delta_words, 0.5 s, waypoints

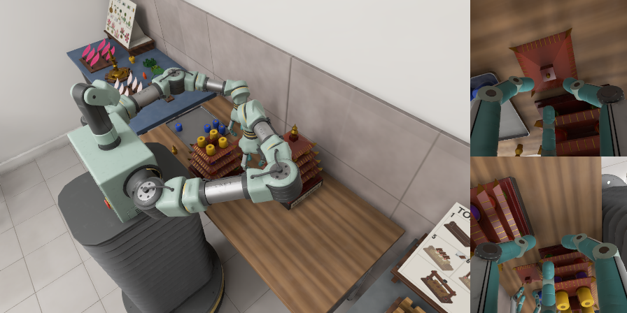R 14 870 767, 0 100 -1, -99 0 10, 41, tips 0 -29 146, 25 14 147, -25 14 147. L -31 1009 1093, -1 100 -1, 79 0 -61, 46, tips 0 31 147, 27 -15 147, -27 -15 146. Base. Camera 1118, -4 73 68, 100 6 0

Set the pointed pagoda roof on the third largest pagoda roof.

R right 0 close 1t500500500i500500500m500500500 L right 4 down 56 away 2 tipaway 1 ccw 1 tipright 1t500500500i500500500m500500500 B500500500
